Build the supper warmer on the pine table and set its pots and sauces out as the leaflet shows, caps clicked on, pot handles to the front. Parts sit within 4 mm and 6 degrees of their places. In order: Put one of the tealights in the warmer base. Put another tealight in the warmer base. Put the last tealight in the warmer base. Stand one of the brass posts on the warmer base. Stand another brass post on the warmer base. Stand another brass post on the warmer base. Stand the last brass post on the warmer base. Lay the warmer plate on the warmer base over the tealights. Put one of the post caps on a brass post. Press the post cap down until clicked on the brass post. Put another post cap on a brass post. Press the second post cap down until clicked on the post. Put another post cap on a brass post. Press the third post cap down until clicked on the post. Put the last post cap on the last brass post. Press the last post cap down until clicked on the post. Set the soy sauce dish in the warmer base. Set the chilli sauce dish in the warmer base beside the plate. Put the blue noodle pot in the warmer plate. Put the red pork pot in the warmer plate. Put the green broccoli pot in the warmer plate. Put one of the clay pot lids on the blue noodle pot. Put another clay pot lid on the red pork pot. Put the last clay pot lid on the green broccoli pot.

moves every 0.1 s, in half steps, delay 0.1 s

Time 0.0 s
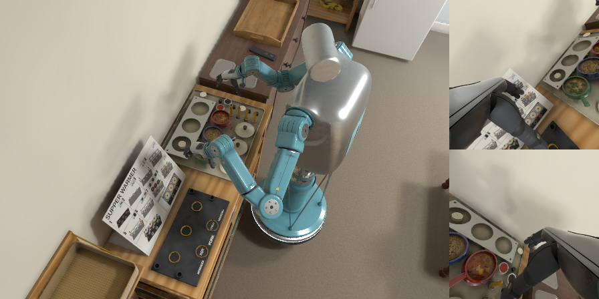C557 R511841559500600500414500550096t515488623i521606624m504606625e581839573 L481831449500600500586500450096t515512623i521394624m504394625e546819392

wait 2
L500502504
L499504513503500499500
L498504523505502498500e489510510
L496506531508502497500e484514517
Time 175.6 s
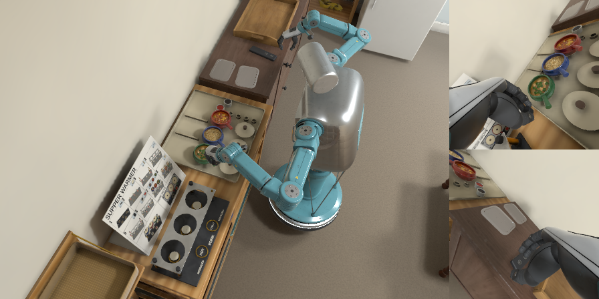C557 R593855654500600500402500517037t515521624i524573625m507573625e685829643 L495863464500600500576500435010t515464624i524439625m506440625e569821403

L493504387500486500500
L495520410498488499500
L497530444
L497532472
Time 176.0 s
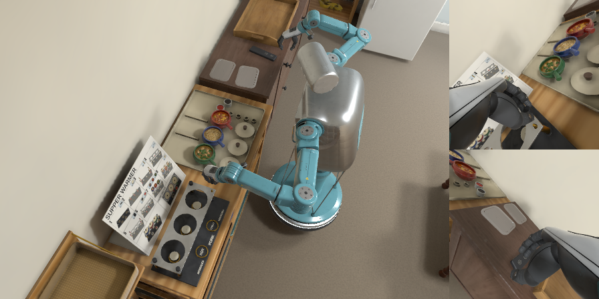C557 R593855654500600500402500517037t515521624i524573625m507573625e685829643 L494864440500600501582500443010t515464624i524439625m506440625e580819400

L500520491
hold
L500500500
hold
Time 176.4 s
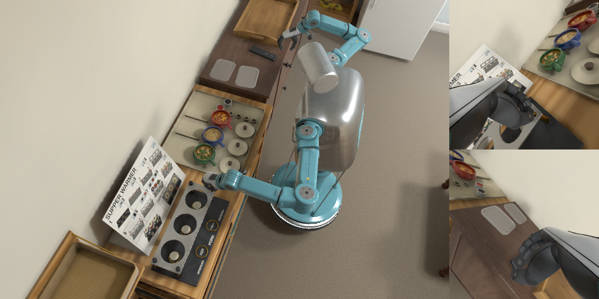C557 R593855654500600500402500517037t515521624i524573625m507573625e685829643 L494868436500600500583500444010t515464624i524439625m506440625e581819400

hold
L499502502
L499508502
L497512501
L498512499
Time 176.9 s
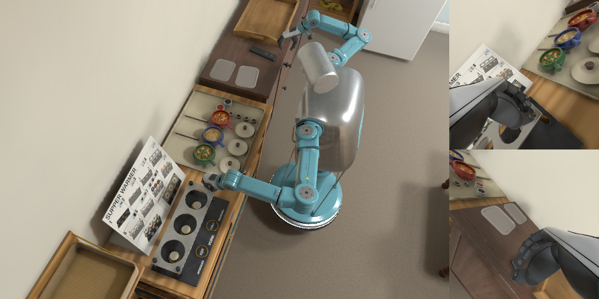C557 R593855654500600500402500517037t515521624i524573625m507573625e685829643 L494869437500600500583500444010t515464624i524439625m506440625e581819400

L500510500
L500510500
L500512500
L500512500
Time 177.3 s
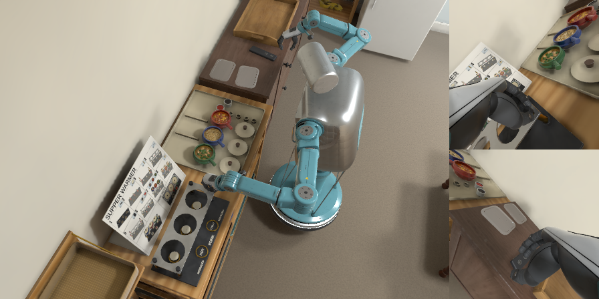C557 R593855654500600500402500517037t515521624i524573625m507573625e685829643 L493871437500600500583500444010t515464624i524439625m506440625e580819400

L500512500
hold
hold
Lt500490497i499506498m500505498
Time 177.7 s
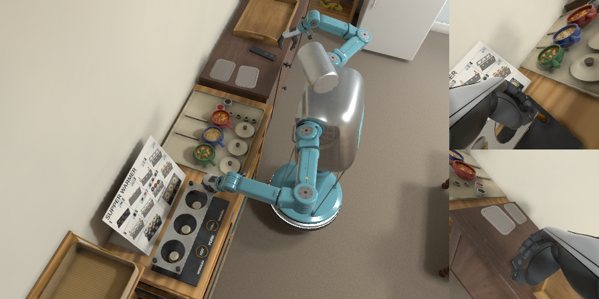C557 R593855654500600500402500517037t515521624i524573625m507573625e685829643 L494872437500600500583500444010t515464624i524439625m506440625e580819400

Lt500496499i500502499m500502499
Lt500501500i500499500m500499500
Lt500501500i500498500
Lt500502500i500498500m500498500
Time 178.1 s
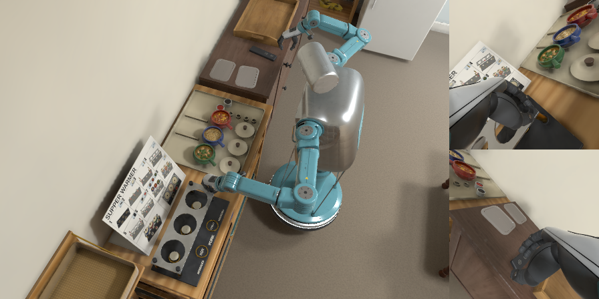C557 R593855654500600500402500517037t515521624i524573625m507573625e685829643 L493873437500600500583500444012t515466624i524438625m506439625e580819400

Lt500502500i500498500m500497500
Lt500506500i500495500m500494500
Lt500508500i500493500m500493500
L500500500t500507500i500495500
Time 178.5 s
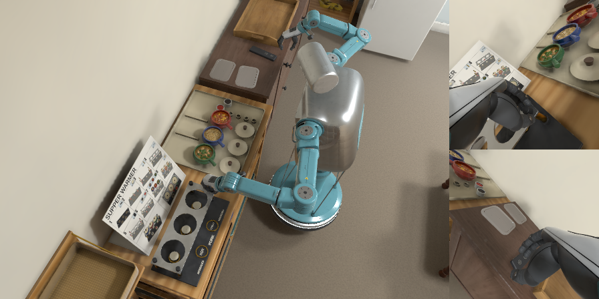C557 R593855654500600500402500517037t515521624i524573625m507573625e685829643 L494873436500600500583500444020t515469625i524434625m506435625e580819400

Li500498500
Lt500502500
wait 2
L500494500
L500484500
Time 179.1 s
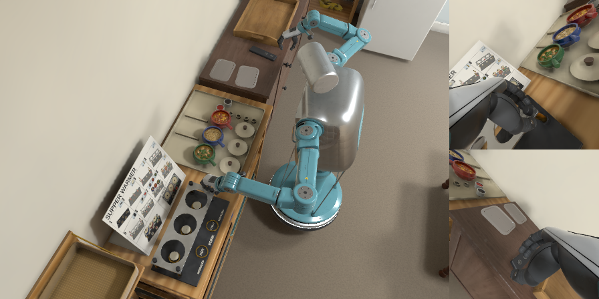C557 R593855654500600500402500517037t515521624i524573625m507573625e685829643 L494873436500600500583500444029t515475624i524431625m507431625e580819400

L500476500
L499474502
L493478506
L486486511
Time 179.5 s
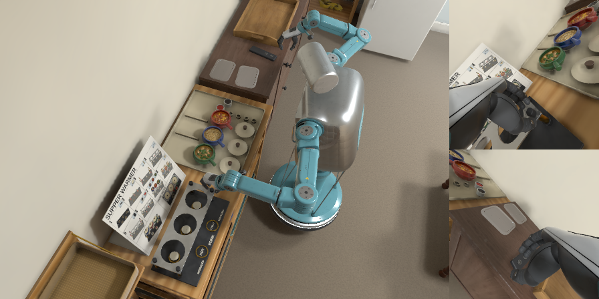C557 R593855654500600500402500517037t515521624i524573625m507573625e685829643 L493869437500600500583500444029t515475624i524431625m507431625e580819400

L478494514
L475500517
L480504515
L487508509
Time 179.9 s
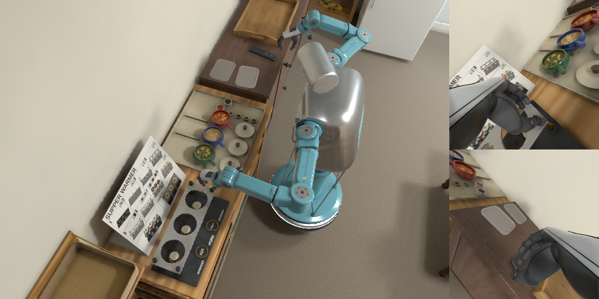C557 R593855654500600500402500517037t515521624i524573625m507573625e685829643 L490867439500600500583500444029t515475624i524431625m507431625e576820401

L494510504
L497514501
L500518500
L503526499
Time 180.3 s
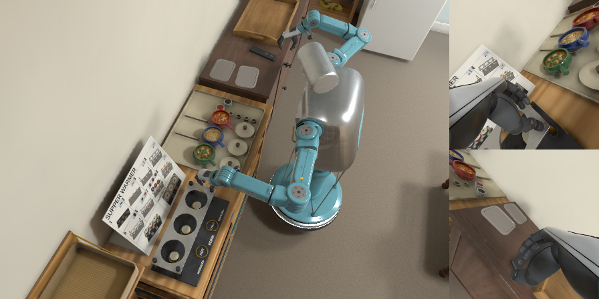C557 R593855654500600500402500517037t515521624i524573625m507573625e685829643 L488868441500600500583500444029t515475624i524431625m507431625e574821401

L501532498
L501538498
L501540498t500503501
L501538498t500504501
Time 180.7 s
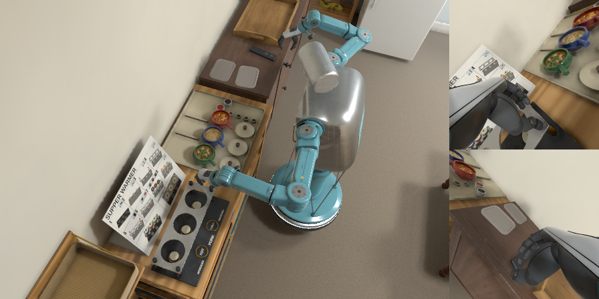C557 R594855654500600500402500517037t515521624i524573625m507573625e685829643 L488869441499600500583500444027t515473623i524431625m507431625e573821401

L501526498
L501512498t500505502
L501492498t500505502
L501476498t500504502
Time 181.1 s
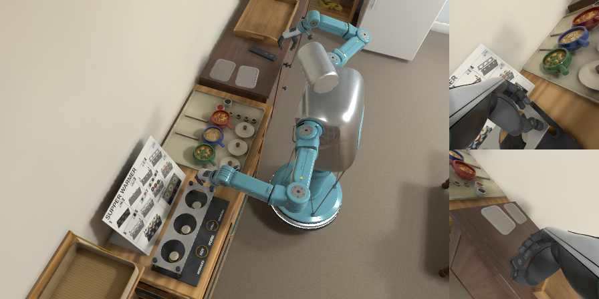C557 R593855654500600500402500517037t515521624i524573625m507573625e685829643 L488869441501600499583499444030t515476624i524431625m507431625e573821401

L501474498
Lt500498499
L500498500
hold
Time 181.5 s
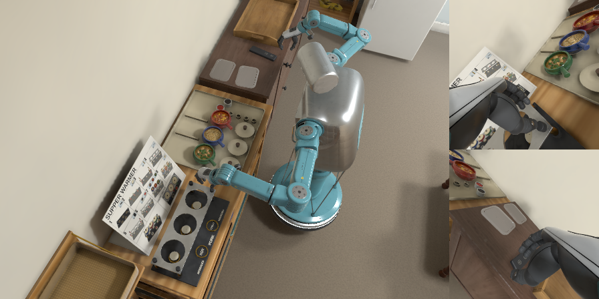C557 R593855654500600500402500517037t515521624i524573625m507573625e685829643 L488865440500600500583500444031t515476624i524431625m507431625e574820401

Lt500499500
L501498507t500505500i500494500m500494500
L504492520t500511500i500489500m500489500
L507492543t500516500i500484500m500484500
L513498572t500517500i500484500m500484500
